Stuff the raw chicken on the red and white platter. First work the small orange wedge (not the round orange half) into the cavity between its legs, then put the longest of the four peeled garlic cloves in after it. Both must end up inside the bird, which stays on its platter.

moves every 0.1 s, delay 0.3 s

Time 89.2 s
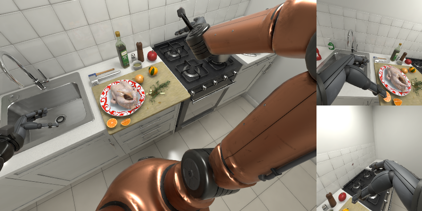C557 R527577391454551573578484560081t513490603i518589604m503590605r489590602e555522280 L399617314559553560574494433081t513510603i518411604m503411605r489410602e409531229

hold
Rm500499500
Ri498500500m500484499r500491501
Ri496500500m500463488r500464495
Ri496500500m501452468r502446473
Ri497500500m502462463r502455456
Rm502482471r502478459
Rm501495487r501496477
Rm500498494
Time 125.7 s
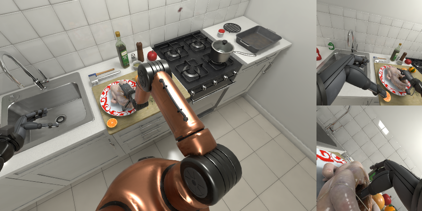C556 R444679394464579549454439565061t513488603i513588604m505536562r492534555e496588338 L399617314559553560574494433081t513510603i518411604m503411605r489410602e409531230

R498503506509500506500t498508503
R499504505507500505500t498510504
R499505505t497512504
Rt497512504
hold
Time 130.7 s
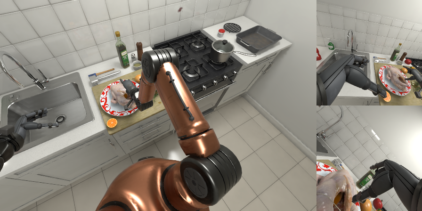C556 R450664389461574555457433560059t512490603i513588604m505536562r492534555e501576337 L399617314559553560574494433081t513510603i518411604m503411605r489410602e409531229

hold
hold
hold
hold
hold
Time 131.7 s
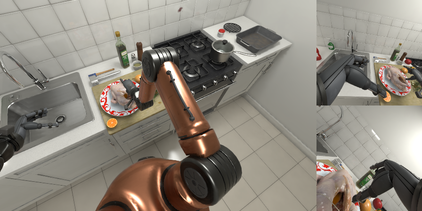C557 R450664389461574554457433560059t512490603i513588604m505536562r492534555e501575336 L399617314559553560574494433081t513510603i518411604m503411605r489410602e409531229

hold
hold
hold
hold
hold
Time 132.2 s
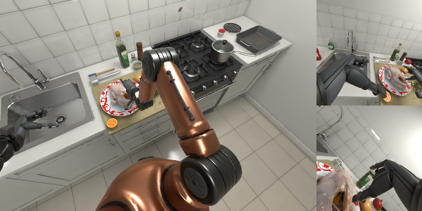C557 R450664389461574554457433560059t512490603i513588604m505536562r492534555e501575336 L399617314559553560574494433081t513510603i518411604m503411605r489410602e409531229

hold
hold
hold
hold
hold
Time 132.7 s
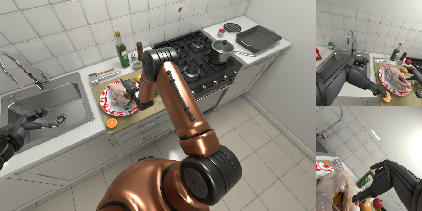C557 R450664389461574554457433560059t512490603i513588604m505536562r492534555e501575336 L399617314559553560574494433081t513510603i518411604m503411605r489410602e409531229

hold
hold
hold
hold
hold
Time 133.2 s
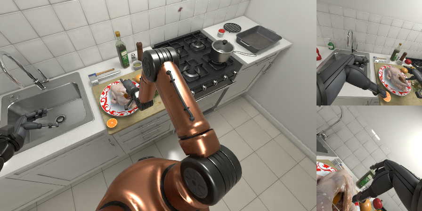C557 R450664389461574554457433560059t512490603i513588604m505536562r492534555e501575336 L399617314559553560574494433081t513510603i518411604m503411605r489410602e409531229

hold
hold
hold
hold
hold
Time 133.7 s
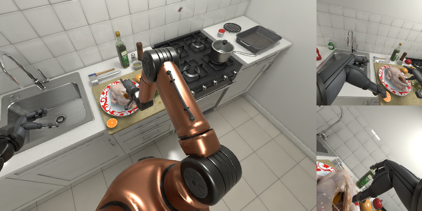C557 R450664389461574554457433560059t512490603i513588604m505536562r492534555e501575336 L399617314559553560574494433081t513510603i518411604m503411605r489410602e409531229

hold
hold
hold
hold
hold
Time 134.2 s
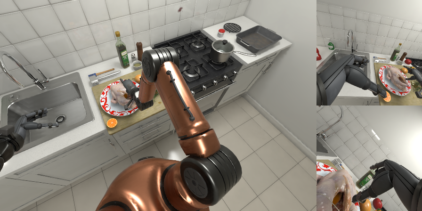C557 R450664389461574554457433560059t512490603i513588604m505536562r492534555e501575336 L399617314559553560574494433081t513510603i518411604m503411605r489410602e409531229

hold
R510501502496500502500t500511502i500493501
R521502505492501504500t500518502i500488501e514496504
R532503508489503506500i500488500
R539504509487503507500t500512500
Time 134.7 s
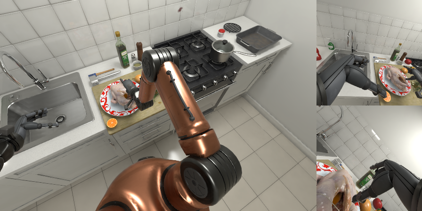C557 R450664389461574554457433560059t512490603i513588604m505536562r492534555e501575336 L399617314559553560574494433081t513510603i518411604m503411605r489410602e409531229

R542504510485503508500t500510500i500493499
R543505511485503509500t500511500i500488500
R543506511485503509500t500511500i500487500
R544507511484504509500t500499499i500497500
R544509510484504508500t501510498i501489499m500500499r500500499
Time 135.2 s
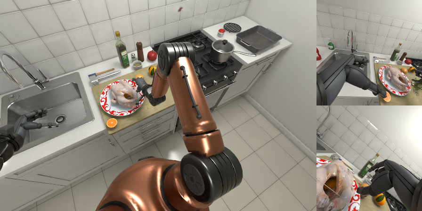C557 R467666393454579540467443576033t512509605i513573605m505536562r492534555e514573340 L399616314559553560574494433081t513510603i518411604m503411605r489410602e409531229

R544512510485503508500t500503500i500496500m499500500r500500501
R543515511485503509500t501513497i501487497m500500499r500500499
R544518511485504509500t499499501i499500501m500500501r500500501e529517502
R543521510485504509500t501510497i501489497m500500499r500500499e526522502
R542523510485503508500t499495501i499505501m500500501r500500501e525525501
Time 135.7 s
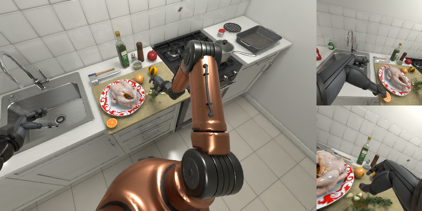C557 R488670398444580521480461590017t513519604i513560605m505536562r492534555e535574342 L399616314559553560574494433081t513510603i518411604m503411605r489410602e409531229

R541523510485503508500t500496501e522527500
R538521508486503508500e515527500
R529516506489503506500e509522500
R518510504493502504500e505514499
R509504502e505508499
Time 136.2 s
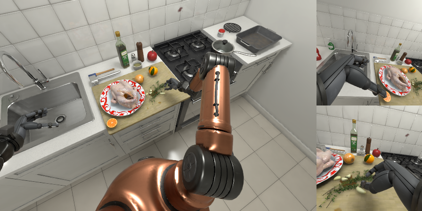C557 R513683403430572502491489599010t513523604i513555604m505536562r492534555e549587343 L399617314559553560574494433081t513510603i518411604m503411605r489410602e409531229

R502501500e503502499
Re500500500
hold
hold
R491505499i500500501
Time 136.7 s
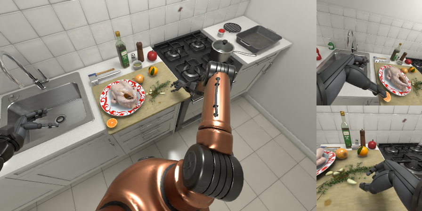C557 R522688405426567495494500600015t513520605i513559605m505536563r492534556e553594343 L399617314559553560574494433081t513510603i518411604m503411605r489410602e409531229

R482511498500499500500
R477514498500498500500i500499500
R478515498500498500500t500501500
R482514498
R487513499
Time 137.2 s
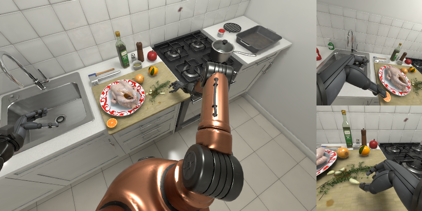C557 R518690405426567495493500600015t513520605i513559606m505536563r492534556e551596343 L399616314559553560574494433081t513510603i518411604m503411605r489410602e409531229

R491512499
R492510499
R492506499
R493502499
R496501499
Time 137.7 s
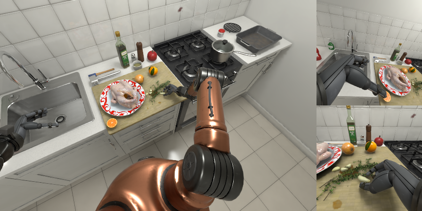C557 R509698404426567493491500600014t513521605i513558605m505536563r492534556e547603344 L399617314559553560574494433081t513510603i518411604m503411605r489410602e409531229

hold
Rt499499500
hold
hold
hold
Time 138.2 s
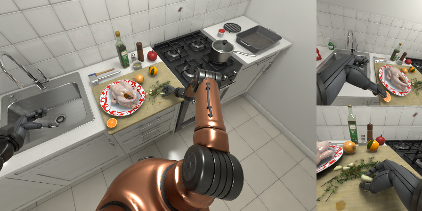C556 R506699404426567494491500600014t513521605i513558605m505536563r492534556e545605344 L399617314559553560574494433081t513510603i518411604m503411605r489410602e409531229

Rt499505500i500496500
hold
Ri500496500
Rt499505500i500495500
Rt499505500
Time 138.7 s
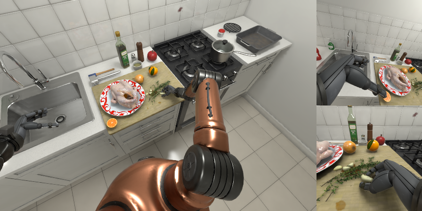C557 R506700404426567494491500600014t513521605i513558605m505536563r492534556e545605344 L399617314559553560574494433081t513510603i518411604m503411605r489410602e409531229

Rt499505500i500495500
Rt499503499i500497499m500500499r500500499
Rm500500498
Rr500500498
Rt499502499m500500498
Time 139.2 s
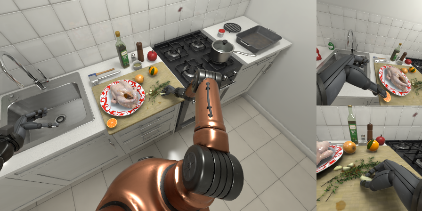C556 R506699404426567494491500600006t514526605i513553606m505536563r492534556e545605344 L399617314559553560574494433081t513510603i518411604m503411605r489410602e409531229

hold
hold
R500491500
R499480499501499499500
R494474499504496497500
